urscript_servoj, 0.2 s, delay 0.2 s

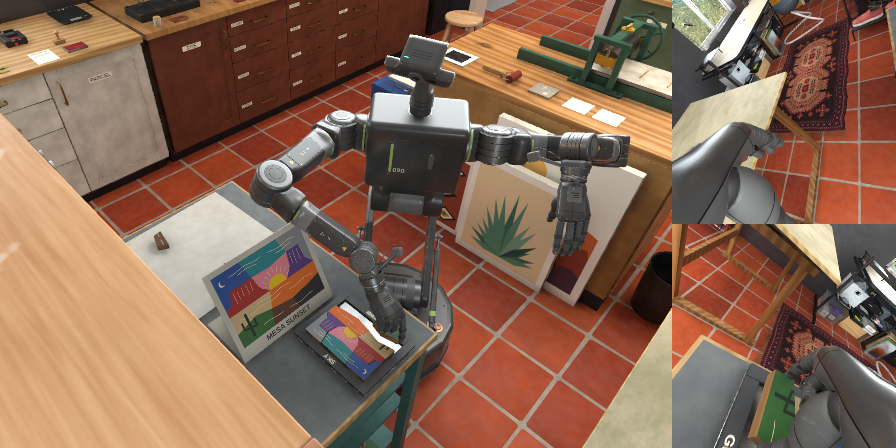R joints 100 29 -116 102 60 -36 46, 500 -20 794, 0 0 -100, 70 71 0, 52, tips 16 3 124, 15 94 127, 6 45 63, -10 43 56, -22 42 51. L joints 110 97 -69 135 90 -87 39, 330 365 1041, -1 0 -100, -100 0 1, 96, tips 15 12 123, 21 -106 124, 4 -106 125, -13 -107 122, -28 -104 102. Torso joints 226. Base. Camera 1310 -62 1913, -73 -10 -68, -15 99 1
servoj([1.7420, 0.4999, -2.0179, 1.7779, 1.0482, -0.6227, 0.8083]) # right
rq_move(117) # right
set_thumb([0.016, 0.003, 0.124]) # right
set_index([0.015, 0.094, 0.127]) # right
set_middle([0.006, 0.045, 0.063]) # right
set_ring([-0.010, 0.043, 0.056]) # right
set_little([-0.022, 0.042, 0.051]) # right
servoj([1.9226, 1.6956, -1.2129, 2.3634, 1.5776, -1.5152, 0.6760]) # left
rq_move(0) # left
set_thumb([0.015, 0.012, 0.123]) # left
set_index([0.021, -0.106, 0.124]) # left
set_middle([0.004, -0.106, 0.125]) # left
set_ring([-0.013, -0.107, 0.122]) # left
set_little([-0.028, -0.104, 0.102]) # left
set_torso([0.226])
set_base([0.000, 0.000, 0.0000])

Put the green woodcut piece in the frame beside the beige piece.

servoj([1.7371, 0.4956, -2.0188, 1.7687, 1.0458, -0.6165, 0.8031]) # right
rq_move(157) # right
set_thumb([0.017, 0.016, 0.124]) # right
set_index([0.016, 0.081, 0.127]) # right
set_ring([-0.010, 0.043, 0.055]) # right
set_little([-0.021, 0.042, 0.051]) # right
set_base([0.000, 0.000, -0.0001])
